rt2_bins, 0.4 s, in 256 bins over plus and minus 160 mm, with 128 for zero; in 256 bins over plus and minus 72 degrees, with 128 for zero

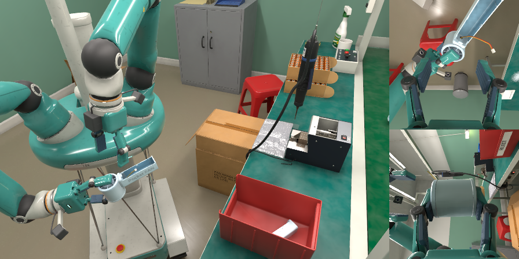R 468 42 191, 17 97 15, -3 16 -99, 52. L 460 68 293, 2 -17 -99, 81 58 -8, 69. Camera 950 140 696, -76 22 -61, 31 95 -5

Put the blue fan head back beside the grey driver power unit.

0 128 128 128 128 128 128 141 134 110 106 145 132 89 64
